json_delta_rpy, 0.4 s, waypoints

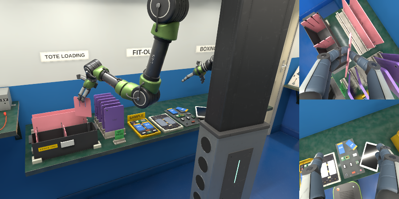R 556 -242 1118, 65 -4 -76, -13 -99 -5, 126, tips 0 -75 146, 12 74 147, -12 74 147. L 535 519 1073, 16 43 -89, 87 -49 -8, 0, tips 0 6 145, 12 -9 146, -12 -8 146. Base. Camera -674 594 1542, 86 -35 -37, -37 -93 3

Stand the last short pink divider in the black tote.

{"right": {"position": {"x": -0.1, "y": 0.1, "z": 0.1}, "rotation": {"roll": 0.1, "pitch": 0.0, "yaw": 0.0}}, "left": {"position": {"x": -49.6, "y": -14.6, "z": -2.4}, "rotation": {"roll": 0.2, "pitch": 0.0, "yaw": -28.5}, "thumb": {"thumb_x": 0.0, "thumb_y": -12.9, "thumb_z": -6.3}, "index": {"index_x": 0.0, "index_y": 9.7, "index_z": -4.6}, "middle": {"middle_x": 0.0, "middle_y": 10.6, "middle_z": -4.7}}, "base": {"forward": -0.1, "left": 0.2, "turn_left": 0.0}}
